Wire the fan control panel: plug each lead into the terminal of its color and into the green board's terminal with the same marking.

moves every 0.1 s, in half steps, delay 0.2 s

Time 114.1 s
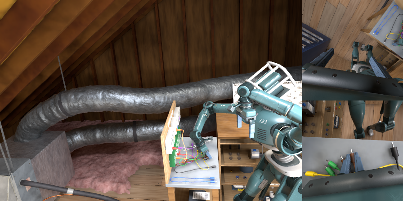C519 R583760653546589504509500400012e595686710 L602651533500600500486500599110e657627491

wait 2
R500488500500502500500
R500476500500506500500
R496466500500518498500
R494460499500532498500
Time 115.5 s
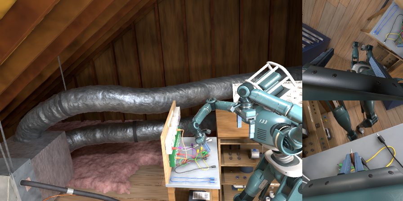C519 R581747655544588484466500406012e603682720 L602651532500600500486500599110e657627491

R501488512500522498500e522488516
R502496504500506500500
hold
hold
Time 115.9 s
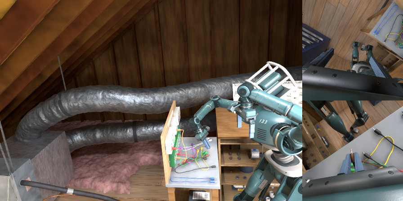C519 R582743659540588474445500417012e611680725 L602651533500600500486500599110e657626491

R502498504500508500500
R503494506500518500500
R503488514500526500500
R500484520500534500500
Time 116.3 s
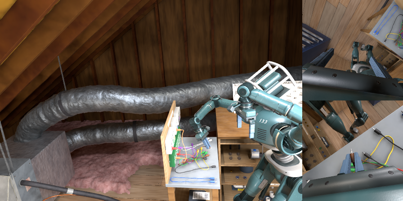C519 R582743659539588473443500418012e612680726 L602651533500600500486500599110e657626491

R497482524500538500500
R496484524500538500500
R492486523500536500500
R488488523500536498500
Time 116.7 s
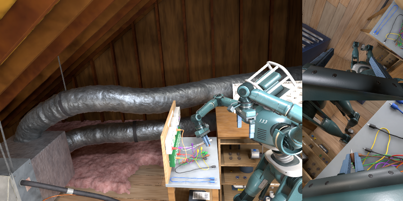C519 R582740663531588465425500434012e620679731 L602651533500600500486500599110e657626491

R486488523500538498500
R484490522500538500500
R484492522500536500500
R482492522500538500500
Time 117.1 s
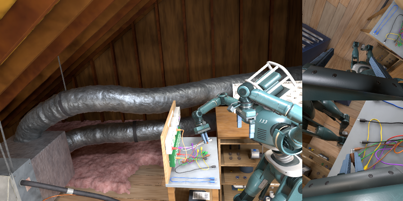C519 R580737668521588458409501458012e628679734 L602651533500600500486500599110e657626491

R480494522500538500500
R480496520500538500500
R480496518500538500500
R478496518500536500500
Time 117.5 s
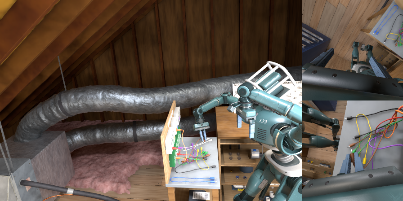C519 R576736672508588454401501485012e635678736 L602651533500600500486500599110e657626491

R476498518500536500500
R476500518500538500500
R476500516500538500500
R476500516500538500500
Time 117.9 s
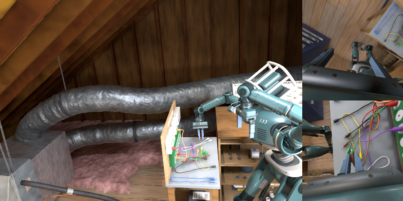C519 R571735676495588453401501513012e639678737 L602651533500600500486500599110e657626491

R474502513502538500500
R474502513500536500500
R475502511500536500500
R475504511500538500500
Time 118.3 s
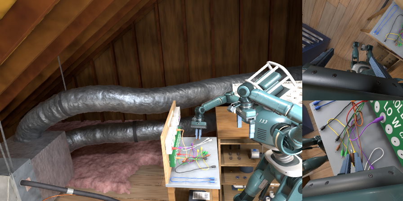C519 R566735679481588457409500541012e641678738 L602651533500600500486500599110e657626491

R475506509500538500500
R473506511500538500500
R473504511500538500500
R475506509500538500500
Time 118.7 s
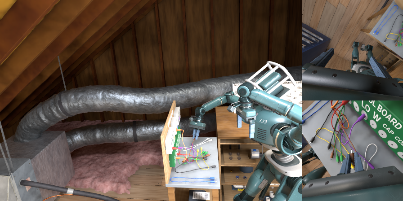C519 R560736682470588464424500565012e641678737 L602651533500600500486500599110e657626491

R475508507500536500500
R473508507500536500500
R473506507500538500500
R475506507500538500500
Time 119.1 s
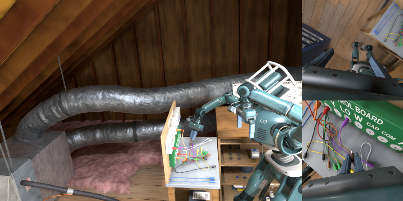C519 R554738684461588474445500583012e638678737 L602651533500600500486500599110e657626491

R475508507500538500500
R473508507500538500500
R473508505500538500500e467498490 Le500502500
R473508505500538500500
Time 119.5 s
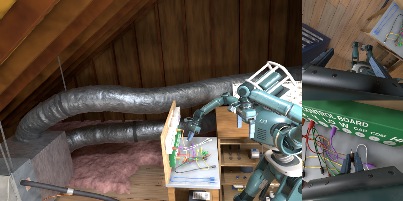C519 R549739685455588486470500596012e633679736 L602651533500600500486500599110e657626491

R475504505500538500500
R479506506500536500500
R481506504500532500500
R486504503500524500500
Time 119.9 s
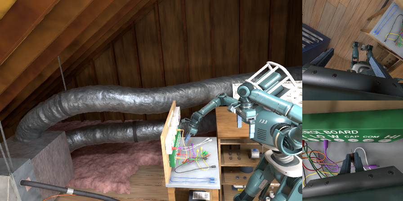C519 R543741687453588499499500600012e626679733 L602651533500600500486500599110e657627491

R490502501500516500500
R496500502500510500500
R498500500
hold
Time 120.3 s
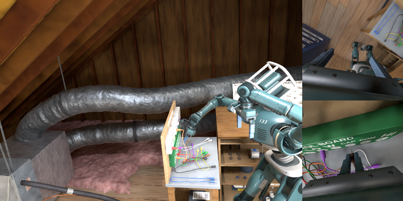C519 R539742687454588508517500598012e620680731 L602651533500600500486500599110e657627491

hold
R500500500498500500500
hold
hold
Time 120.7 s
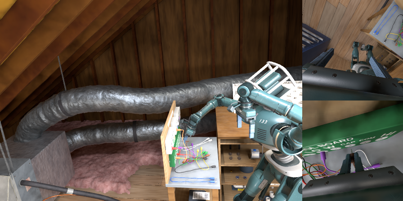C519 R539742687454588509519500598012e620680731 L602651533500600500486500599110e657627491

hold
R498500500502500502500
R494500501501500506500
R490500501501500506500
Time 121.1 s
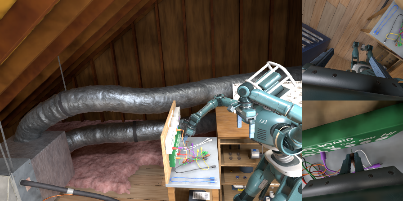C519 R539742688454588509519500598012e620680731 L602651533500600500486500599110e657627491

R490500501
R490500501
R490500503
R490500503
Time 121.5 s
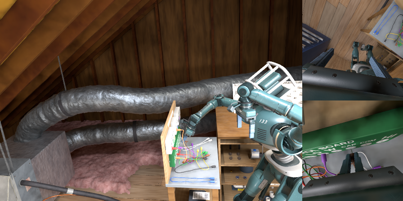C519 R537742688451587510519500598012e620680730 L602651533500600500486500599110e657627491

R488500503
R486500503
R485500505
R485498505
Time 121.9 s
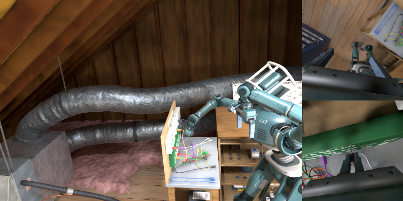C519 R535742688452587509519500598012e618680730 L602651533500600500486500599110e657627491

R483498504
R479500504
R477500506
R477498506
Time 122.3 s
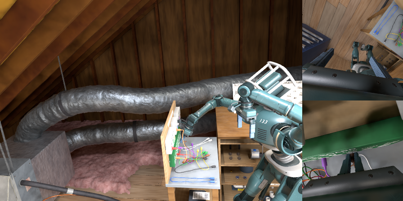C519 R534742688453588509519500598012e617680729 L602651533499600500486500599110e657627491

R473498507
R469498509
R463498508
R496504502500500500500
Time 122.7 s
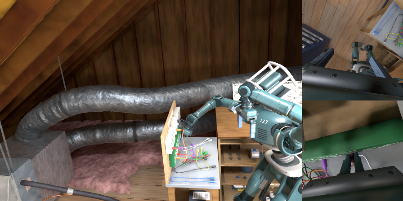C519 R533742689454588509519500598012e616680728 L603651532499600500486500599110e657627491

hold
hold
hold
hold
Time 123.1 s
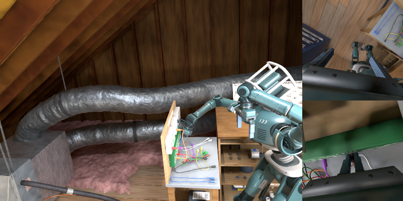C519 R533742689454588509520500598012e616680729 L602651533500600500486500599110e657627491

hold
R498504500
R500504498
R502504498
hold
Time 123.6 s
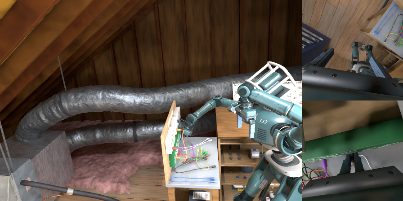C519 R533742689454588509520500598012e616680729 L602651533500600500486500599110e657627491

hold
R502504498500500498513
hold
hold
hold
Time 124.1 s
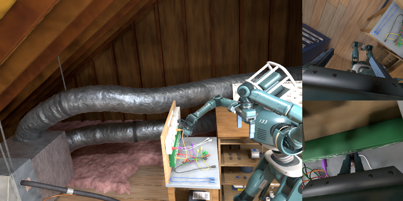C519 R534742688454588510520500598014e616680729 L602651533500600500486500599110e657627491

R502498500498498500500
R506496499498496498500
R510490499499490494500
R514484497499484492500
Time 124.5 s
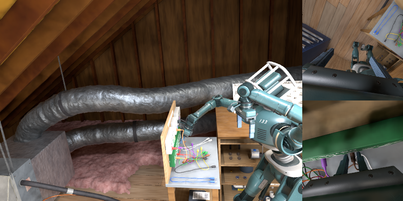C519 R534742688454588509519500598025e617680729 L602651533500600500486500599110e657627491

R521482496499478488503
R527482495500472482500
R530484497500470480500
R532486497500468480500
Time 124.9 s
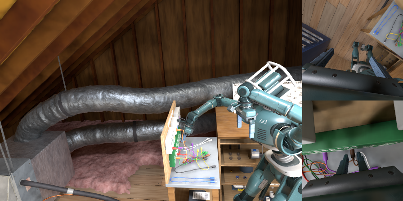C519 R537739688459591503508500600028e619679730 L602651533500600500486500599110e657627491

R534490498502466480500
R534492498504466480500
R534492500504468480500
R534494500506468481500
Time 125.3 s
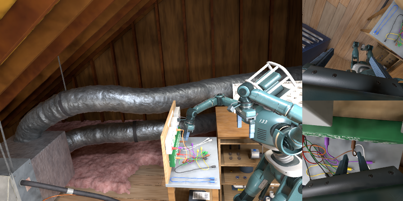C519 R544736687474596496484500599028e620678731 L602651533500600500486500599110e657627491

R536496502508468481500
R536498504508468481500
R536500504510466481500
R535502508512466481500
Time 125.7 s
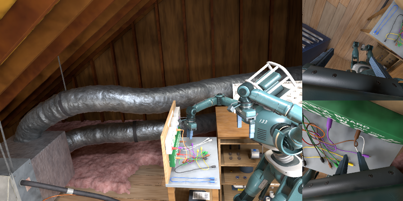C519 R552735687489599496460500592028e620678731 L602651533500600500486500599110e657627491

R535504512512468483500
R533506515512468485500e498492498 Le500500500
R528510521514468485500
R520512524516468486500
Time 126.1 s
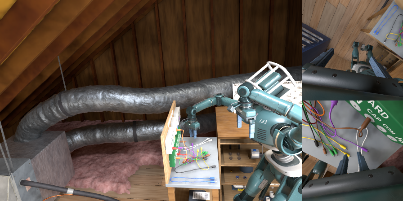C519 R560735689503600503438500579028e619678730 L602651533500600500486500599110e657627491

R513518528516468486500
R503520530517468488500
R495520530517468490500
R491520527517468490500
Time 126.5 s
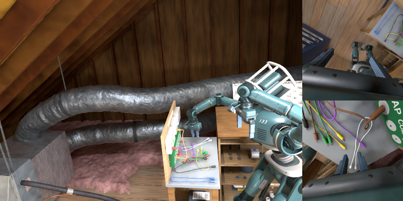C519 R564738694512598515421500561028e618677729 L602651533500600500486500599110e657627491

R489524525519468490500
R486526523519468492500
R484526520519468494500
R486528519521468496500
